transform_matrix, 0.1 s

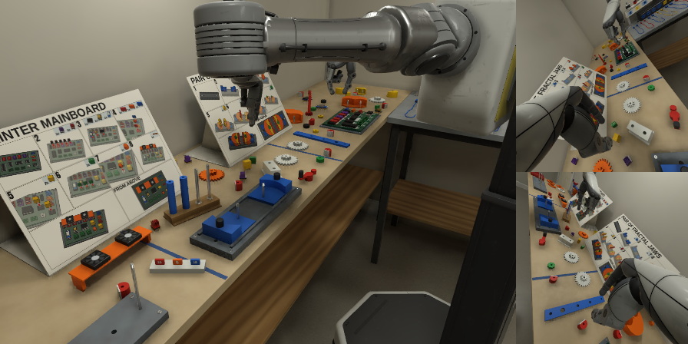R 503 -138 183, 0 0 -100, 57 82 0, 15, tips 15 28 134, 16 73 135, 7 47 80, -11 44 71. L 499 274 183, 0 0 -100, -58 82 0, 16, tips 15 -28 134, 16 -73 135, 7 -47 80, -11 -44 71. Base. Camera -238 985 533, 64 -63 -45, -70 -71 0
right matrix: -0.820 0.572 -0.001 0.503 0.572 0.820 -0.001 -0.138 0.001 -0.002 -1.000 0.183; gripper: 0.015; thumb: 0.015 0.028 0.134; index: 0.016 0.073 0.135; middle: 0.007 0.047 0.080; ring: -0.011 0.044 0.071
left matrix: -0.816 -0.578 0.000 0.499 -0.578 0.816 0.000 0.274 0.000 0.000 -1.000 0.183; gripper: 0.016; thumb: 0.015 -0.028 0.134; index: 0.016 -0.073 0.135; middle: 0.007 -0.047 0.080; ring: -0.011 -0.044 0.071
base: 0.000 0.000 0.000

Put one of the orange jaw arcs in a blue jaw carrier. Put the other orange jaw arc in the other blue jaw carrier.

right matrix: -0.820 0.572 -0.001 0.502 0.572 0.820 -0.001 -0.138 0.000 -0.002 -1.000 0.183; gripper: 0.016
left matrix: -0.816 -0.578 0.001 0.498 -0.578 0.816 -0.001 0.273 0.000 -0.002 -1.000 0.183
base: 0.021 -0.049 -0.036
